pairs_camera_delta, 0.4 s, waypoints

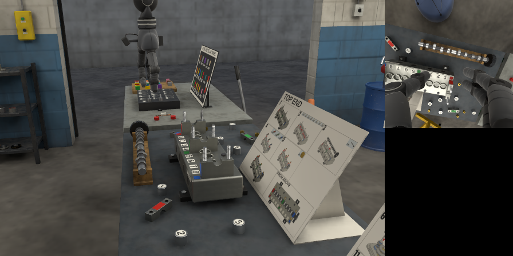R -142 -154 1176, 2 95 32, -33 -30 90, 74, tips 0 -55 177, 15 42 178, -15 42 178. Base. Camera 513, -2 -95 -31

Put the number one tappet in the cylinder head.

position x=+0 y=+0 z=+0 rotation rx=+0.0 ry=+0.1 rz=-0.1 grip=-27 thumb thumb_x=+0 thumb_y=+18 thumb_z=+0 index index_x=+0 index_y=-13 index_z=+0 middle middle_x=+0 middle_y=-13 middle_z=+0 | base forward=+0 left=+0 turn_left=+0.0
